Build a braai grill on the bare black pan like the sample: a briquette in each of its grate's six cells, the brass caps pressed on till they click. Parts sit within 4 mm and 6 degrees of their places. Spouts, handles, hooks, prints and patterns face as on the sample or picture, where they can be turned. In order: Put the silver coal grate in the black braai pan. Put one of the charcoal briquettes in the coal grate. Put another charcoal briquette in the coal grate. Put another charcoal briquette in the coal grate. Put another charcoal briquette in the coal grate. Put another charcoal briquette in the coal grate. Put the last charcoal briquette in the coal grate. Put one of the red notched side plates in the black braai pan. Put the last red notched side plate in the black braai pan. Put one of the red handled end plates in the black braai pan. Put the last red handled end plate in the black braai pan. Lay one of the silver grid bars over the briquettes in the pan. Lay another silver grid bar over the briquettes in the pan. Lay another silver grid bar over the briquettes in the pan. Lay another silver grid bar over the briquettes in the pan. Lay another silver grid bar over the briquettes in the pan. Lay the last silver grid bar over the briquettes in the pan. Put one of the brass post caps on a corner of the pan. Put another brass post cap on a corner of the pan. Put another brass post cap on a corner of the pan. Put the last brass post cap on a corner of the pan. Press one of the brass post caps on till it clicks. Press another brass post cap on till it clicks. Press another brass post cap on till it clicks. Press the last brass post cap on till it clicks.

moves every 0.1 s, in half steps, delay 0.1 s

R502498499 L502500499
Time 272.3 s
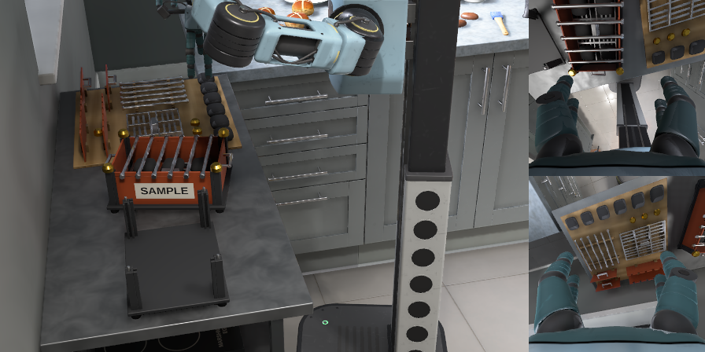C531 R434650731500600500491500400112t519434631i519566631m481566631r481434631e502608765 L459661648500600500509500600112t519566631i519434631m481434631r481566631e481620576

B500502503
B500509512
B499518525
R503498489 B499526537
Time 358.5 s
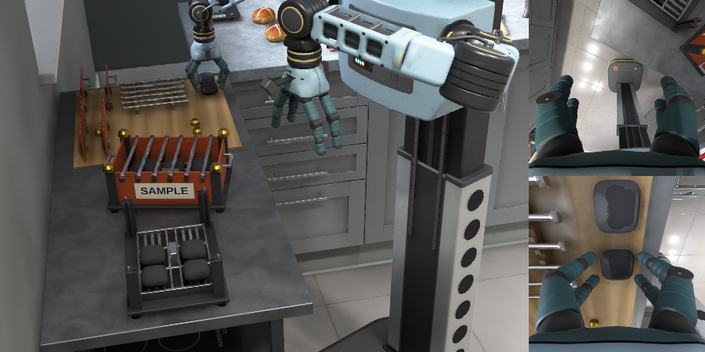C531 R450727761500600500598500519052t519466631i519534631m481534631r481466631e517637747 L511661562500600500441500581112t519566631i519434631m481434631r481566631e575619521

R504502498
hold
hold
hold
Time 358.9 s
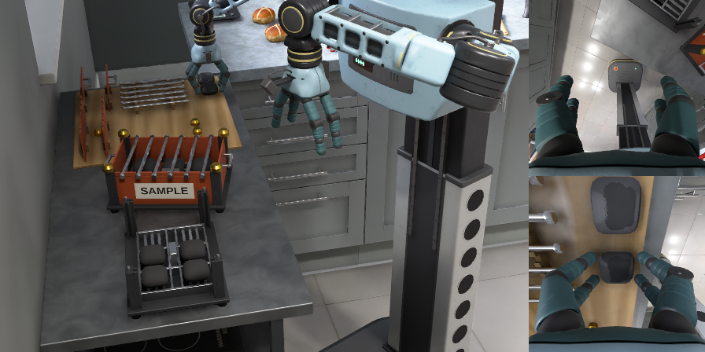C531 R450728761500600500598500519052t519466631i519534631m481534631r481466631e517638747 L511661562500600500441500581112t519566631i519434631m481434631r481566631e575619521

Rt500505500i500495500m500495500r500505500
hold
Ri500495500m500495500
Rt500505500i500495500m500495500r500505500
Rt500505500i500495500m500495500r500505500
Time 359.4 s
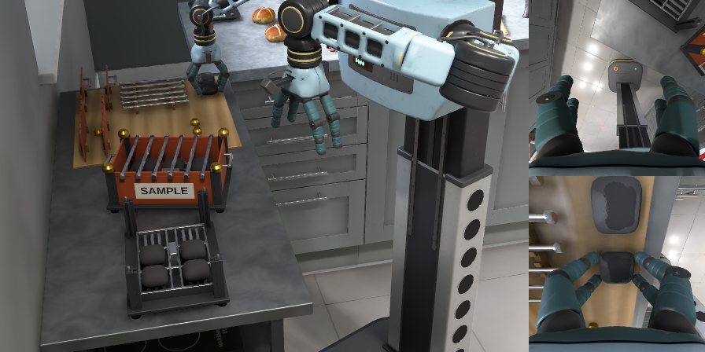C531 R450728761500600500598500519043t519471631i519530631m481530631r481470631e517638747 L511661562500600500441500581112t519566631i519434631m481434631r481566631e575619521

Ri500495500m500495500
Rt500502500i500496499m500496499
Rt500507498i500487497m500487496r500512497
Rt500513496i500479493m500479493r500520494
Rt500516495i500476492m500476492r500523492
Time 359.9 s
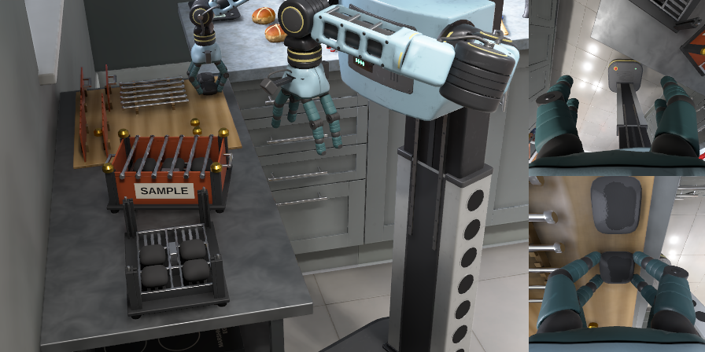C531 R450728761500600500598500519039t519473631i519528631m481527631r481473631e517637747 L511661562500600500441500581112t519566631i519434631m481434631r481566631e575619521

R502490499m500478493
R502474495t499514496m500478493r500522493
R502462479
R505460453
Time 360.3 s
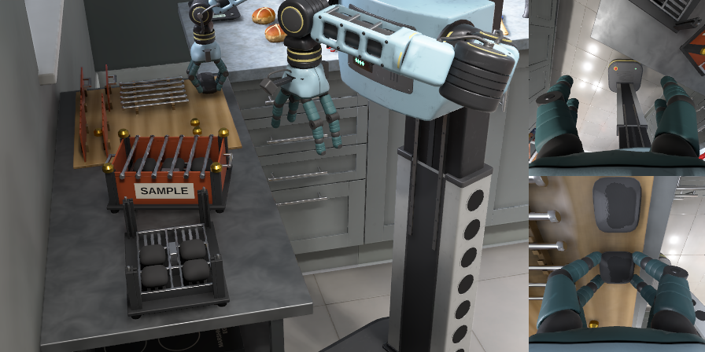C531 R450725760500600500598500519036t519474630i519527631m481526631r481474630e518636747 L511661562500600500441500581112t519566631i519434631m481434631r481566631e575619521

R504462419
R503462393e513484500
R504460377e506486499
R504460368e502488499
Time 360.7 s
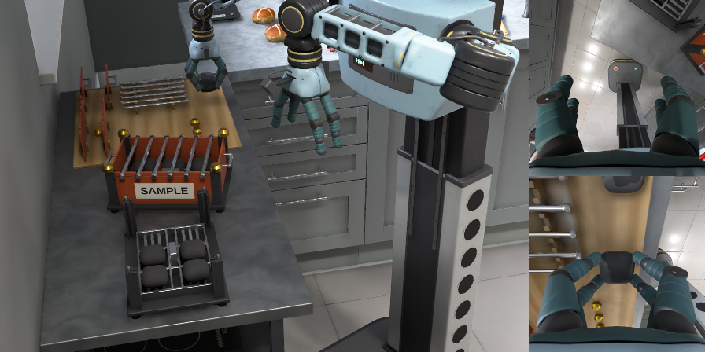C531 R450719747500600501598500519036t519474630i519527631m481526631r481474630e520634747 L511661562500600500441500581112t519566631i519434631m481434631r481566631e575619521

R504460368e490492498
R503460366e481500498
R505460365
R504460363
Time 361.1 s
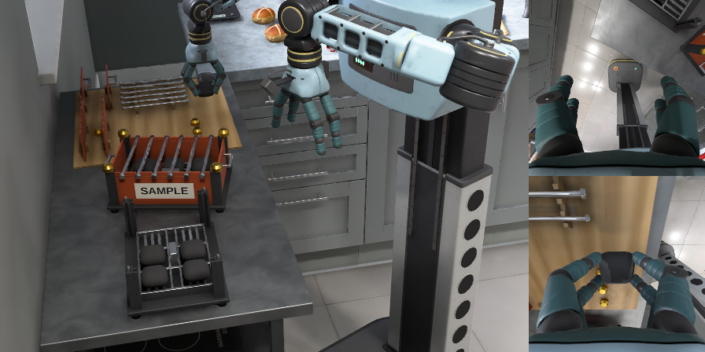C531 R450712722500600501598500519036t519474630i519527631m481526631r481474630e518632747 L511661562500600500441500581112t519566631i519434631m481434631r481566631e575619521

R504460363
R502460364
R502460364
R505460365e421522477
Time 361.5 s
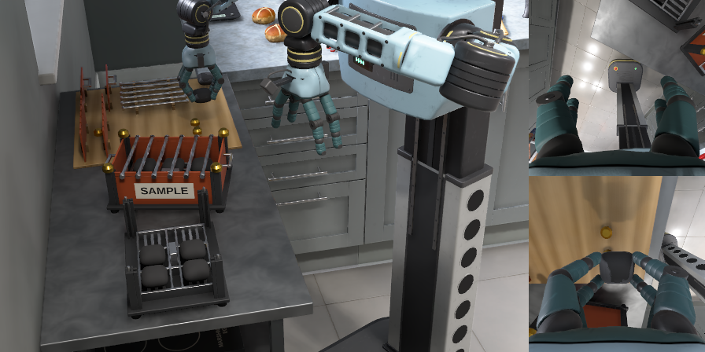C531 R450706703500600501598500519036t519474630i519527631m481526631r481474630e512632746 L511661562500600500441500581112t519566631i519434631m481434631r481566631e575619521

R505460365e413528470
R505460365498502501500
R503458366
R505460365
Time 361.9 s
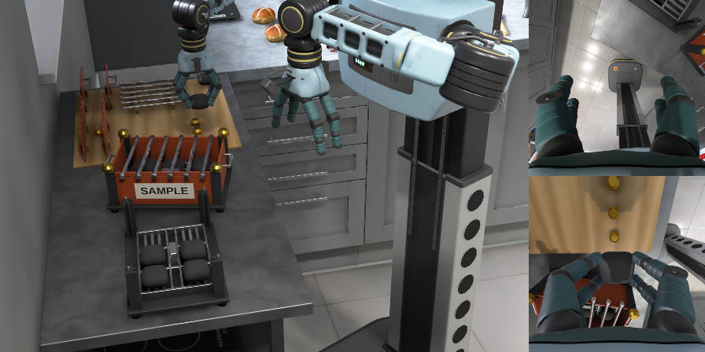C531 R450699677500600501598500518036t519474630i519527631m481526631r481474630e494637740 L511661562500600500441500581112t519566631i519434631m481434631r481566631e575619522

R505460365
R505460365
R505460365
R505460365
